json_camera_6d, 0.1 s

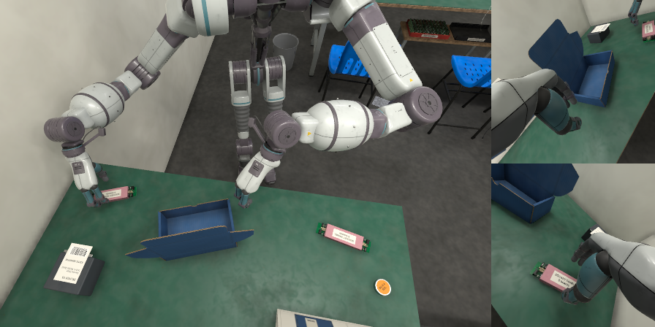R -531 96 945, 2 50 87, 20 85 -49, 74, tips 21 11 153, 30 105 155, 6 106 155. L 16 92 823, 3 51 86, 60 -70 39, 36, tips 22 -30 153, 30 -86 154, 6 -87 154. Base. Camera 930, -2 -50 -86
{"right": {"position": [-0.531, 0.096, 0.945], "rotation": [0.979, -0.183, 0.085, 0.201, 0.847, -0.493], "gripper": 0.074, "thumb": [0.021, 0.011, 0.153], "index": [0.030, 0.105, 0.155], "middle": [0.006, 0.106, 0.155]}, "left": {"position": [0.016, 0.092, 0.823], "rotation": [-0.800, -0.505, 0.325, 0.600, -0.697, 0.393], "gripper": 0.036, "thumb": [0.022, -0.030, 0.153], "index": [0.030, -0.086, 0.154], "middle": [0.006, -0.087, 0.154]}, "base": [0.000, 0.000, 0.000]}

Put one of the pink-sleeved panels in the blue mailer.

{"right": {"position": [-0.531, 0.098, 0.948], "rotation": [0.979, -0.183, 0.085, 0.201, 0.847, -0.493], "gripper": 0.072, "thumb": [0.021, 0.013, 0.153], "index": [0.030, 0.103, 0.155], "middle": [0.006, 0.104, 0.155]}, "left": {"position": [0.016, 0.092, 0.823], "rotation": [-0.799, -0.505, 0.326, 0.600, -0.697, 0.393], "gripper": 0.037, "thumb": [0.022, -0.029, 0.153], "index": [0.030, -0.086, 0.154], "middle": [0.006, -0.087, 0.154]}, "base": [0.000, 0.000, 0.000]}
